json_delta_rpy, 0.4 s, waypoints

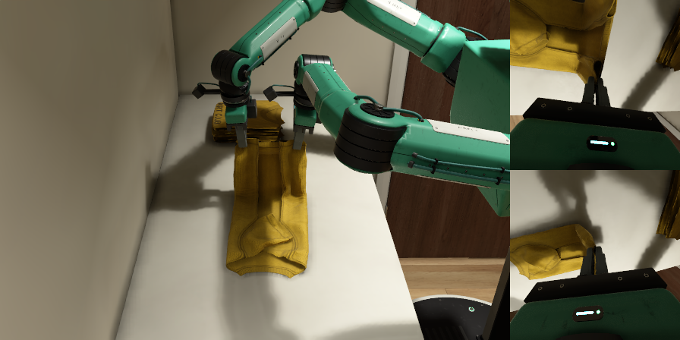R 656 -189 160, -11 -12 -99, -13 -98 14, 5. L 521 -166 160, 12 -16 -98, -14 -98 14, 5. Base. Camera 714 1026 862, -6 -84 -54, -100 8 -1

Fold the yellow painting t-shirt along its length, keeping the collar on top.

{"right": {"position": {"x": -12.7, "y": -61.5, "z": -0.6}, "rotation": {"roll": 0.2, "pitch": -0.1, "yaw": -3.1}, "grip": 0.05}, "left": {"position": {"x": -12.0, "y": -55.2, "z": -0.7}, "rotation": {"roll": 0.1, "pitch": -0.1, "yaw": -3.1}}, "base": {"forward": 0.4, "left": 27.8, "turn_left": 2.7}}
